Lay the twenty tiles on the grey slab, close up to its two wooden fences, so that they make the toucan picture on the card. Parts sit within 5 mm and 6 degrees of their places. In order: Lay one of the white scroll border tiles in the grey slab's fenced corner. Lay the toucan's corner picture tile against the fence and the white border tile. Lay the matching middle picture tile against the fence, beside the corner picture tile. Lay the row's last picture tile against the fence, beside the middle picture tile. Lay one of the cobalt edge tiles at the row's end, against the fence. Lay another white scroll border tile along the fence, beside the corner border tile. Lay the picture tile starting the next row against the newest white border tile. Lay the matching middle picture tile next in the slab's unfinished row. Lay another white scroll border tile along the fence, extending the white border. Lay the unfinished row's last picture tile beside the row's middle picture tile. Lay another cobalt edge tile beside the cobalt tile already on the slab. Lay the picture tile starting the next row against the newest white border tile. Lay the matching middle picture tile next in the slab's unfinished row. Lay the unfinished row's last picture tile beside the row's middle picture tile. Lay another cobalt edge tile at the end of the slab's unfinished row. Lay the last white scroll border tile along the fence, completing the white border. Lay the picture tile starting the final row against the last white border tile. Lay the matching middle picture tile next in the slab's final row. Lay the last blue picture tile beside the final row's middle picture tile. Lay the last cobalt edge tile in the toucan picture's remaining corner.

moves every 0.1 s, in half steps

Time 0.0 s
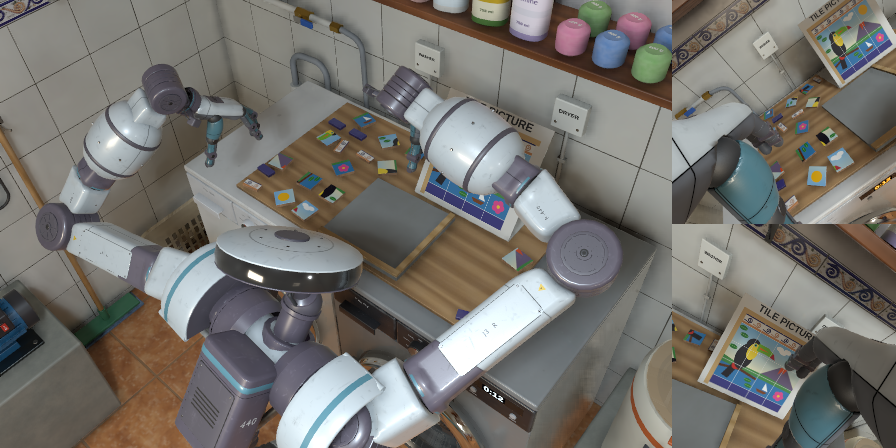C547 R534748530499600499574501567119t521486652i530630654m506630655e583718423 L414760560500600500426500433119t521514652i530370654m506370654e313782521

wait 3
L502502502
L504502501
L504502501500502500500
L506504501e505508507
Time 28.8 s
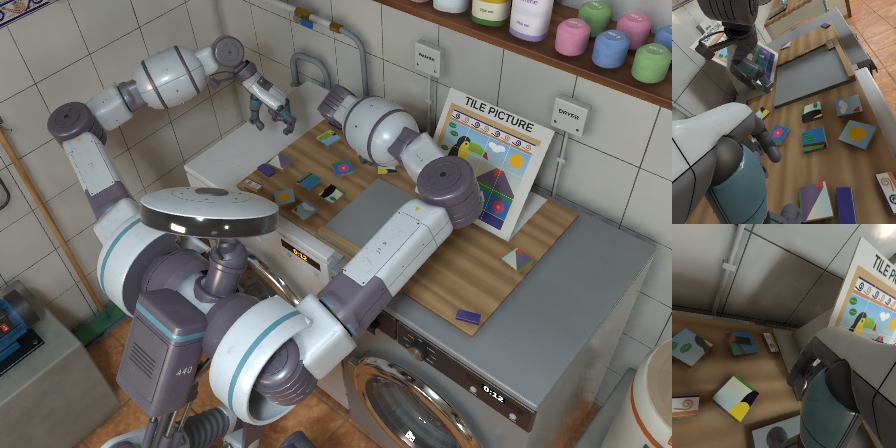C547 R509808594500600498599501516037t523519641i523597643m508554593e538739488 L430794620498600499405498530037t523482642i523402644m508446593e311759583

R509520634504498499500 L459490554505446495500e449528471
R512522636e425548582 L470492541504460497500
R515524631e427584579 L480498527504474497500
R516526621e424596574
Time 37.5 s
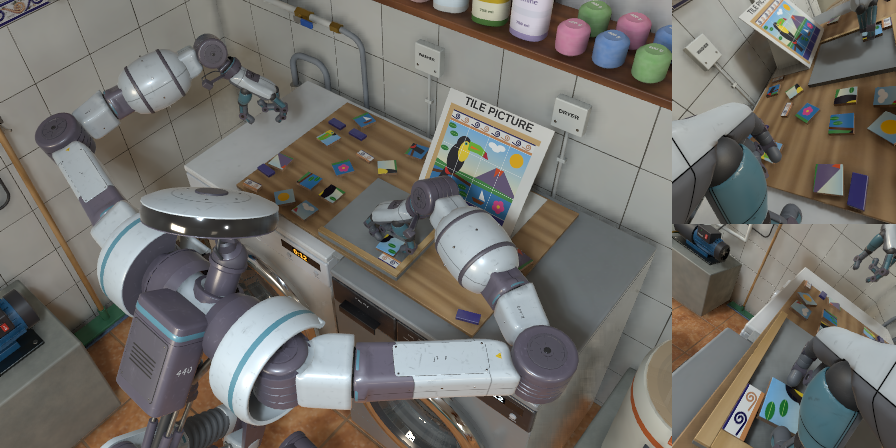C547 R508822527503600498423504564036t519520641i523597642m509554581e572777410 L424793628500600501400500505037t523482642i523402644m508446593e303763578

R505490505483500478500t500498503m500498509
R508492497485500480500m500500508
R518494483490500487500t501500500m500501505
R525496474t502500500m500501503
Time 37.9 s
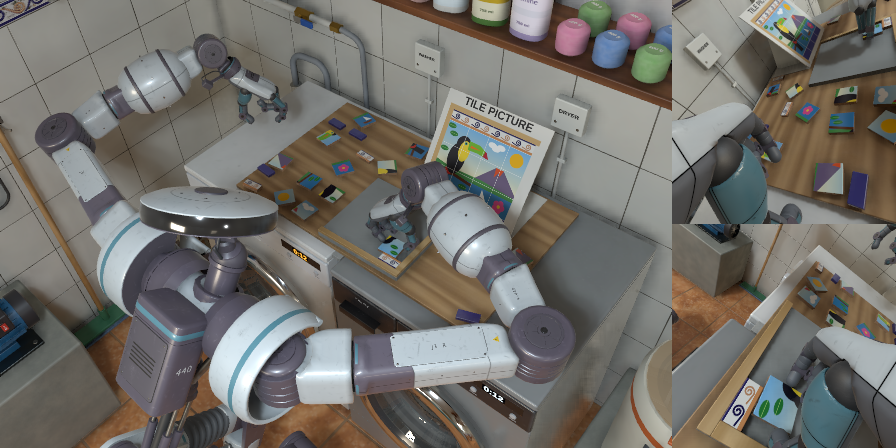C547 R510820526514598489424518563037t520519642i523598644m509554591e572771417 L424793628500600501400500505037t523482642i523402644m508446593e303763578

R525500474e502494469
R519502479
R512500488
R509500493
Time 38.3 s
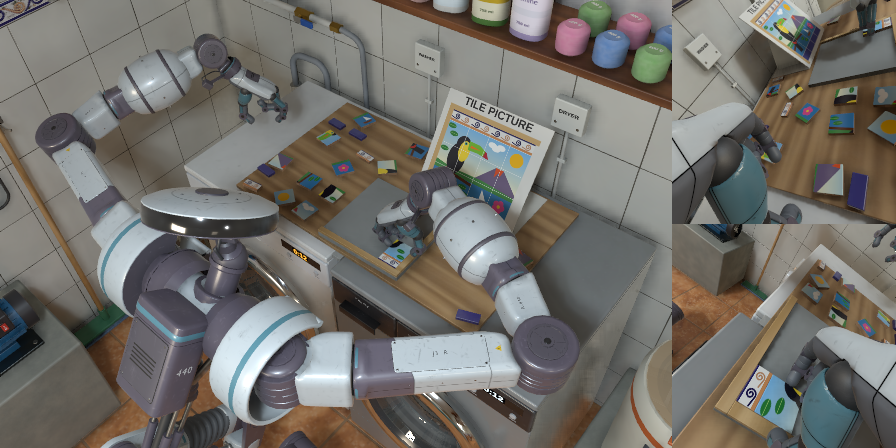C547 R514820522514598489424518563037t522519642i523599645m509554592e572771412 L424793628500600501400500505037t523482642i523402644m508446593e303763578

Ri500499499
hold
hold
R497496505t499496506i499498505m500500501
R491490509t499497506i499497506
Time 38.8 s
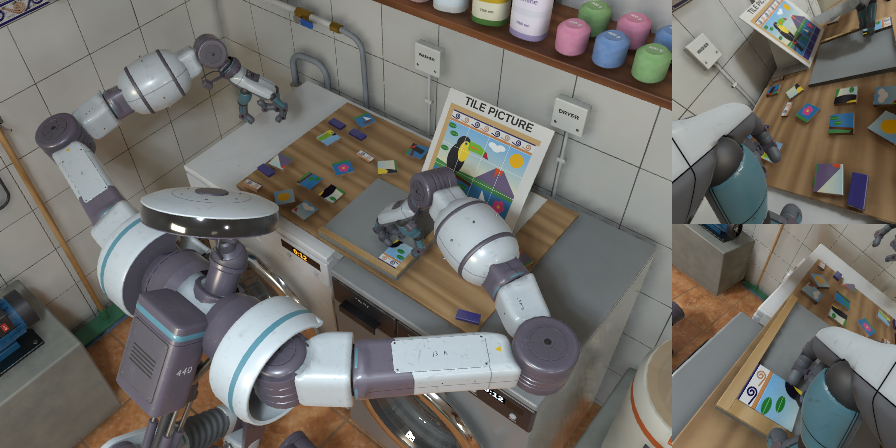C547 R515820521514598488424518563039t522517644i522600645m509554592e572771411 L424793628500600501400500505037t523482642i523402644m508446593e303763578

R487472510t500499504i499500506
R486460512i499502503
R474462530500500502500i500502500
R459478550503500504500t500499500e495488561
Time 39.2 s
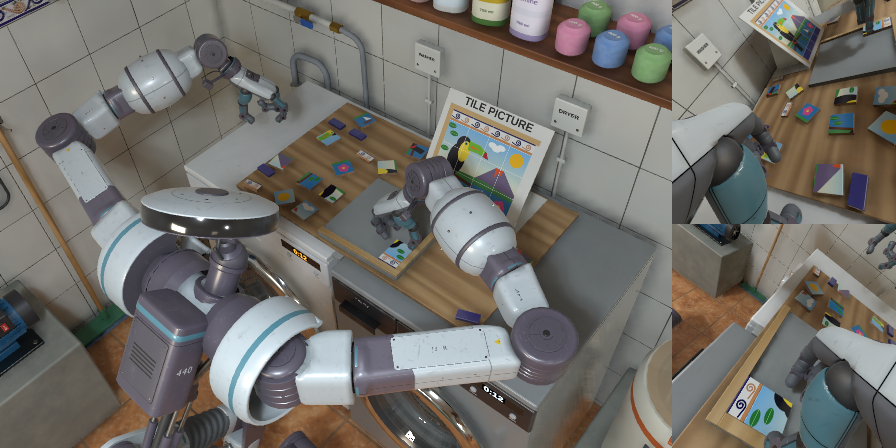C547 R512814525514598489424518563040t522517648i521600651m508554592e572769416 L424793628500600501400500505037t523482642i523402644m508446593e303763578

R444484575503500506500t500498500e492488582
R434478590505502507500e486486597
R425478598507502509500e481494604
R421486598507502509500e477502604
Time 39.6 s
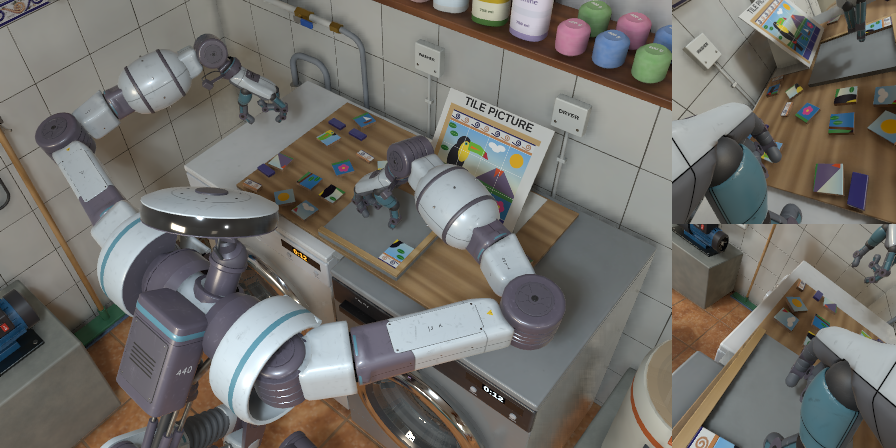C547 R499810542509599491424513564042t522515648i521601650m508554592e569766435 L424793628500600501400500505037t523482642i523402644m508446593e303763578

R423494598507502509500e471506605
R424502600507502509500e468506600
R424510600509500509500
R425516598509500507500
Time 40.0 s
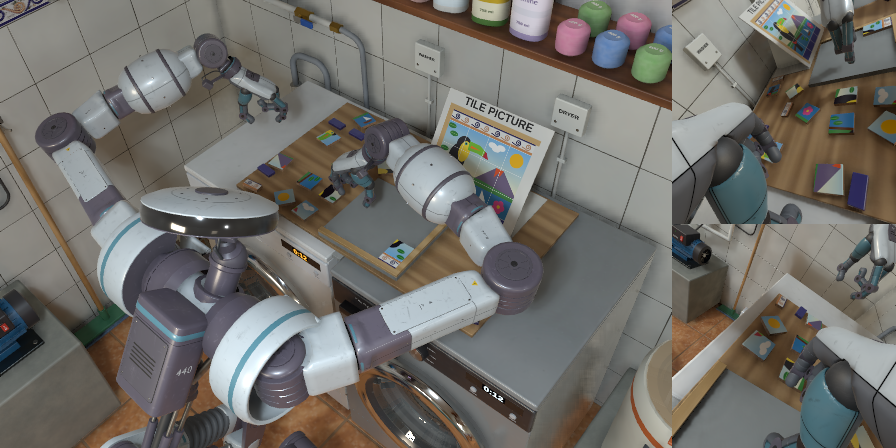C547 R486809559504600494424507565042t522515648i521601650m508554592e563767456 L424793628500600501400500505037t523482642i523402644m508446593e303763578

R430524589507502507500e461522582
R441526579507502507500e464518570
R456526559
R471522539505500503500
